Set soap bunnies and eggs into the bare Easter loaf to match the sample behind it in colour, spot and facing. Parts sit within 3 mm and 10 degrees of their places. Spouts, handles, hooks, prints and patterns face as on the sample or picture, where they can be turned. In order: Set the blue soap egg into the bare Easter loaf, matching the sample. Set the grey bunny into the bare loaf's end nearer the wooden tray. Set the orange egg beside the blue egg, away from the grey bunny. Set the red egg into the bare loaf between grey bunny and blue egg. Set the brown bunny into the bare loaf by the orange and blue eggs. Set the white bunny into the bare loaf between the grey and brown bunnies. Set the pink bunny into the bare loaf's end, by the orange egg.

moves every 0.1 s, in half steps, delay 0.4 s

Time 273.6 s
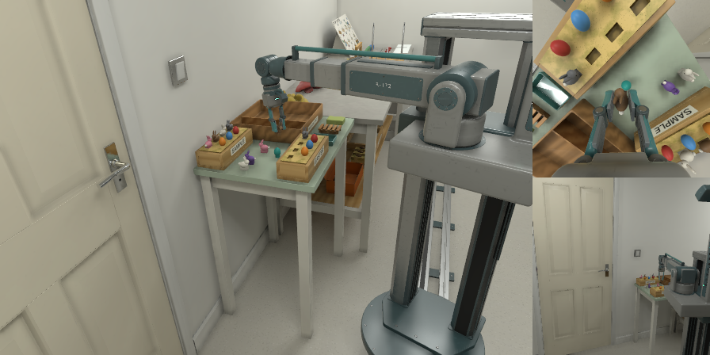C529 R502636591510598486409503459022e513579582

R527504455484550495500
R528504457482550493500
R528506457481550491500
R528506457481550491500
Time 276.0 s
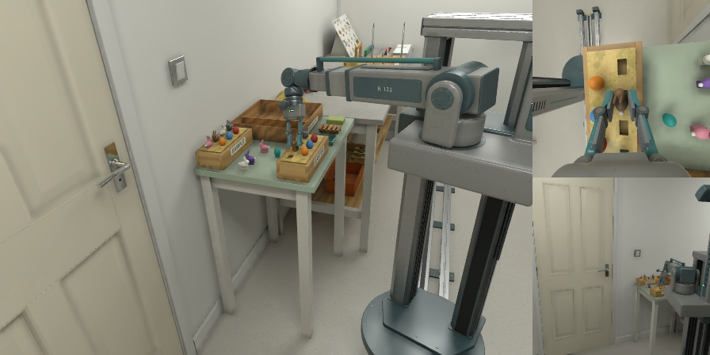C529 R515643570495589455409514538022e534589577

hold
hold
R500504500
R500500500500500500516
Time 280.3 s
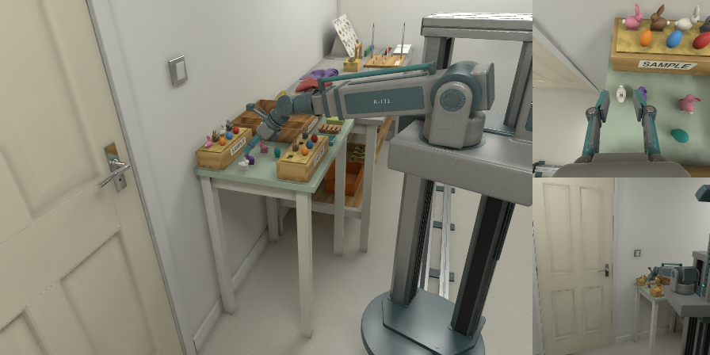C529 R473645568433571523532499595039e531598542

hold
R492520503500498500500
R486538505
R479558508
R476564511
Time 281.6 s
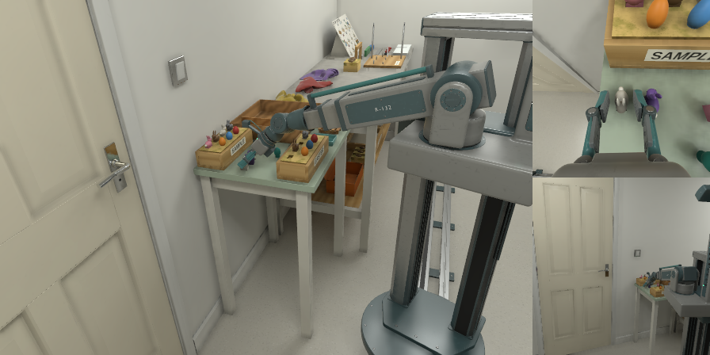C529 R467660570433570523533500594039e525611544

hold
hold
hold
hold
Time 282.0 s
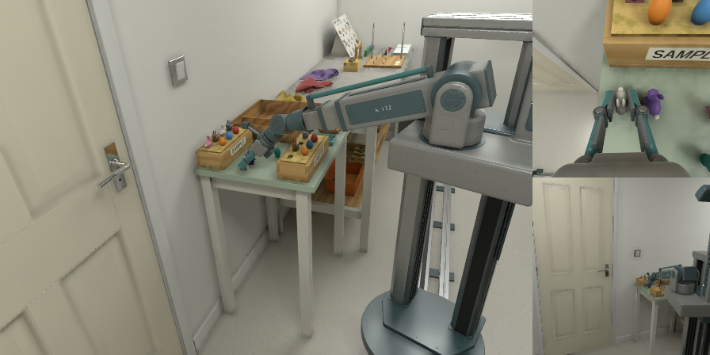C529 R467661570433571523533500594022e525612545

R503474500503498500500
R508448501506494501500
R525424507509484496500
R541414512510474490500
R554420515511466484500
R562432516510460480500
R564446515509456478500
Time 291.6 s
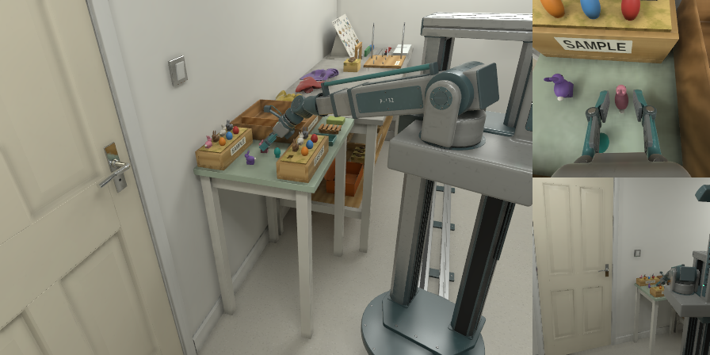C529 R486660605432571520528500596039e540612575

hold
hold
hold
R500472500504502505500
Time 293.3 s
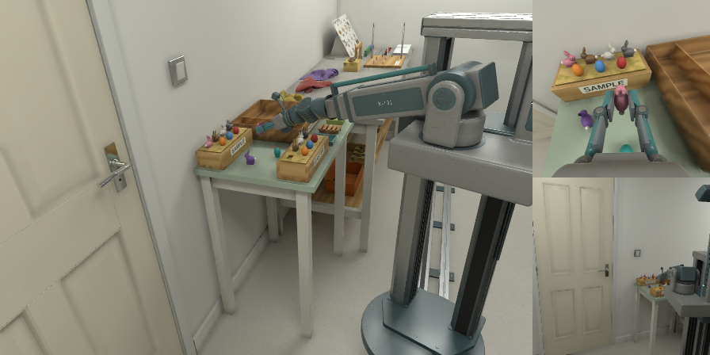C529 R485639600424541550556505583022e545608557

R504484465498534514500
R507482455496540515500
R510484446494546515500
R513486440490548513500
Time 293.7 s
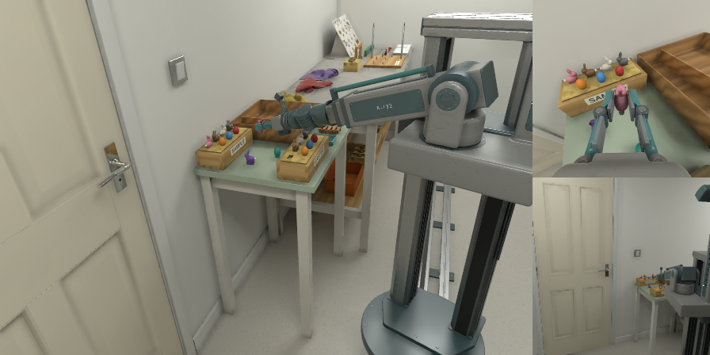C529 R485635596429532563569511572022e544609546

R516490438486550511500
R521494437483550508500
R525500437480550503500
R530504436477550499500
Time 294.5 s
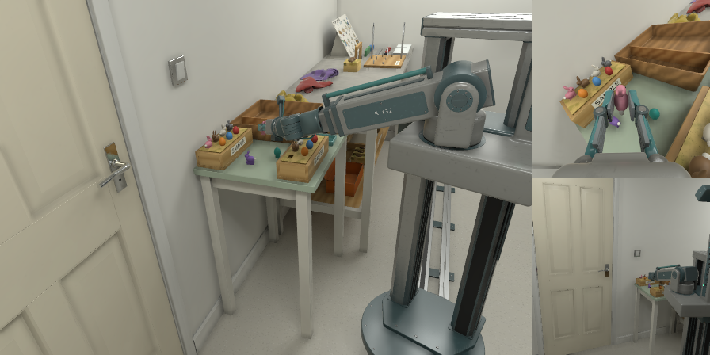C529 R489631580461533586591526531022e534605523

R544514445469542485500
R546514448468542484500
R546516451467540482500
R547518453467538482500
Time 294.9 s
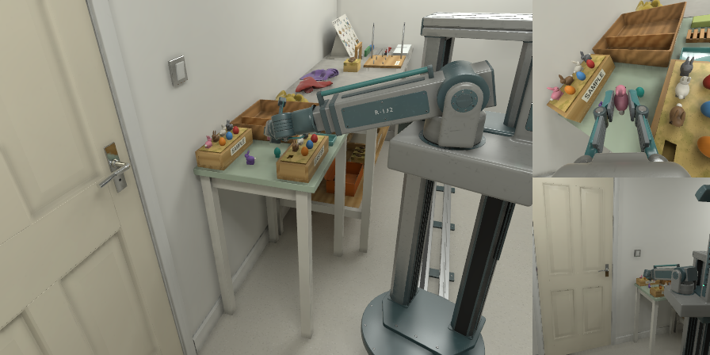C529 R495633570484546587597526504022e528601514

R545520457469536481500
R541522462471530481500
R531530472478524484500
R521532482483516488500
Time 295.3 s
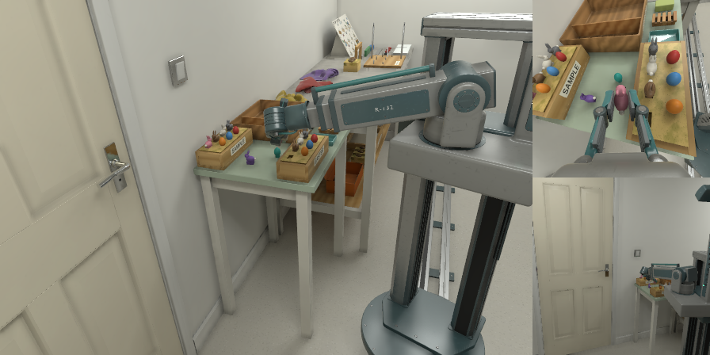C529 R502635562507561579597516480022e522596511

R512526489
R506516495
hold
hold
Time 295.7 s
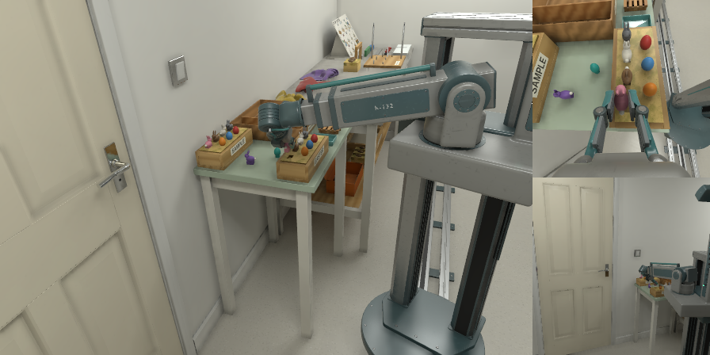C529 R508639556524570568593503463022e518594512

hold
R500502500
R500506500
R500512500502500499500
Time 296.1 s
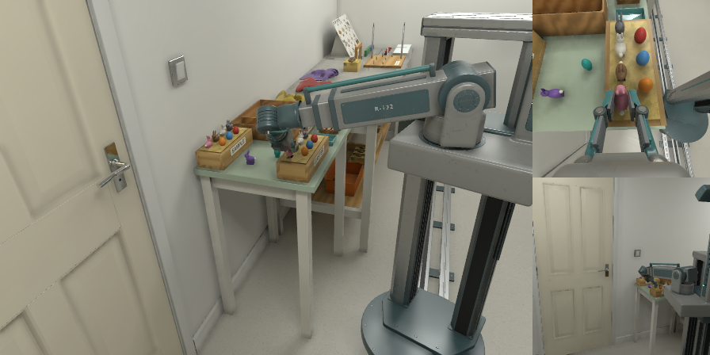C529 R509641555528571565592500461022e517596512

R499518498
R499520498
R499520498
R500518500
R500516500
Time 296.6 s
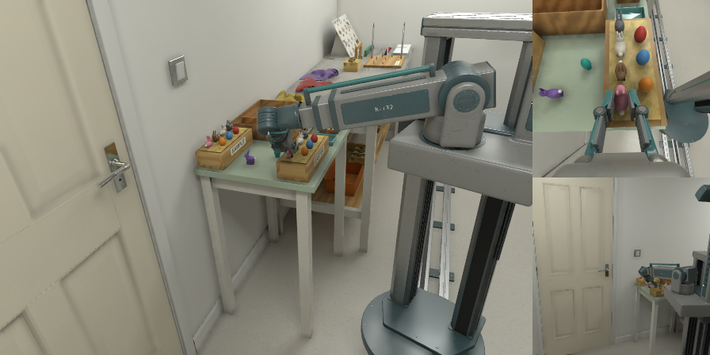C529 R509643555528571565592500461022e517597512

R500514500
hold
hold
hold
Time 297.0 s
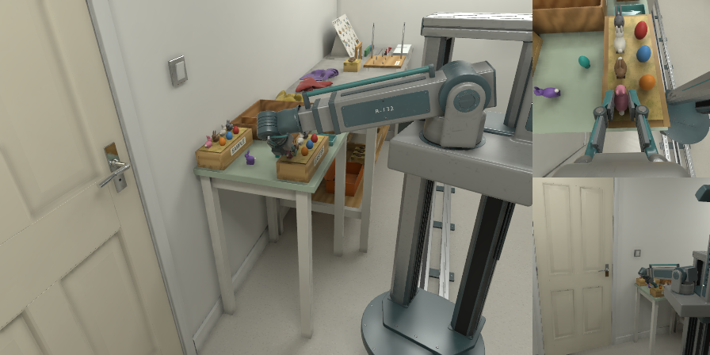C529 R509645555528570565592500461022e517599512

R500504500
R500500500498500501513
hold
R500498500
hold
R500494500500500500540
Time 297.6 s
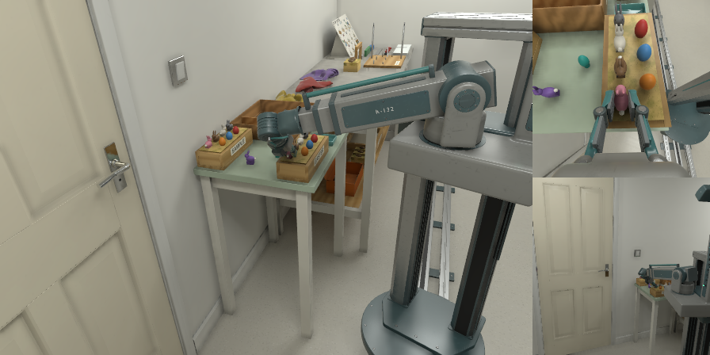C529 R509646555528570566592500461022e517600512

R500474500502500503540
R498446497502500506540
R496410491504500512540
R491386482504500512531
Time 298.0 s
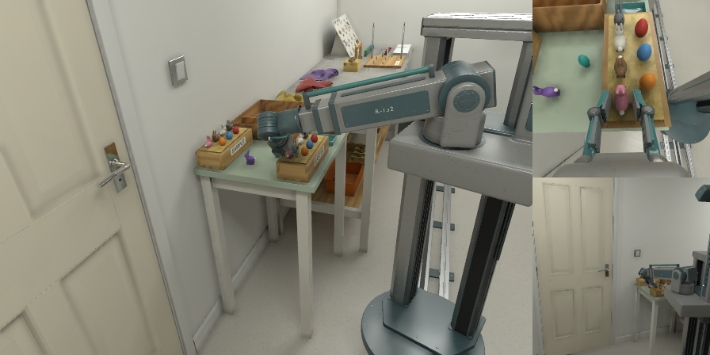C529 R509646555527571565592500461035e517600512

R486378468
R482386456501500502500
R477412449500500493500
R480442453498500487500
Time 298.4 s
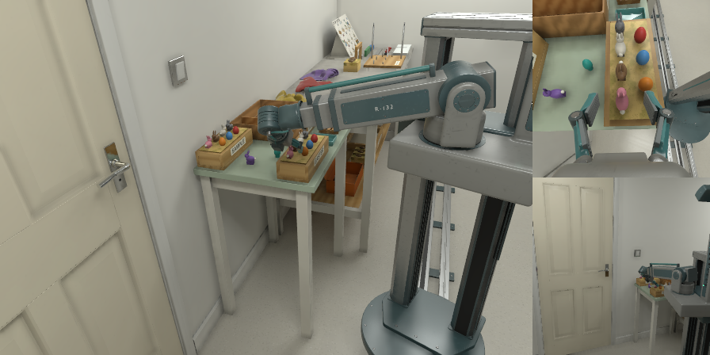C529 R509639555526571566592503461078e518595511

R485470464498500487500
hold
hold
R499498498
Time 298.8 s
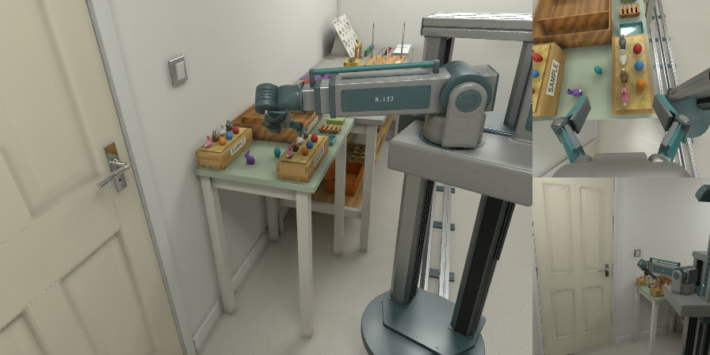C529 R506622549523571566592506461095e517581507

hold
hold
R500500500
hold
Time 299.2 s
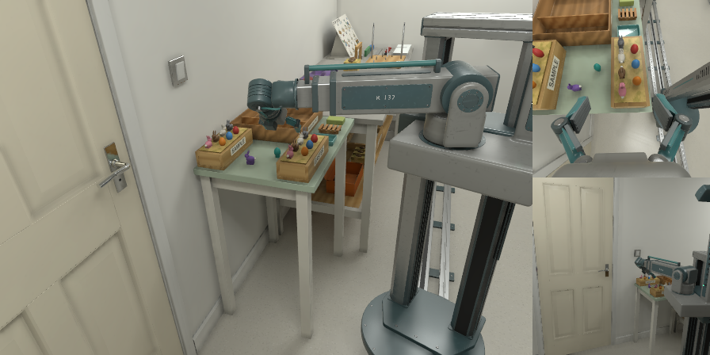C529 R505618545527570566592501461095e514578503

hold
hold
hold
hold
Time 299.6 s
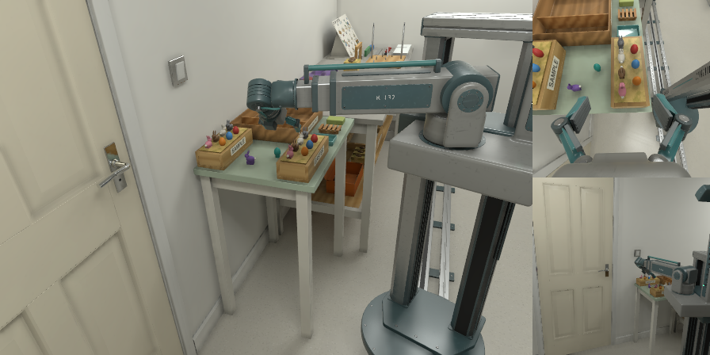C529 R505618545528570565592500461095e513578504

hold
hold
hold
hold
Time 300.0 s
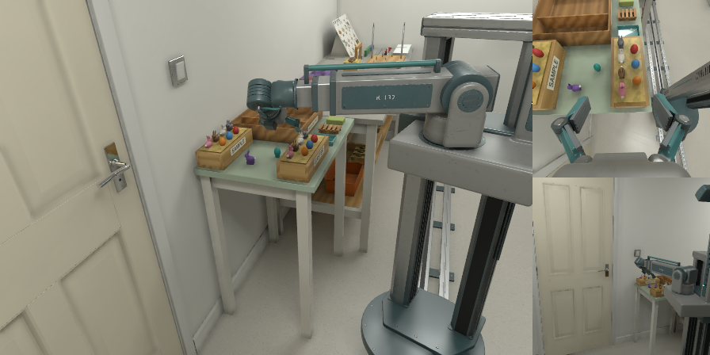C529 R505618545528570565592500461095e513578504

done
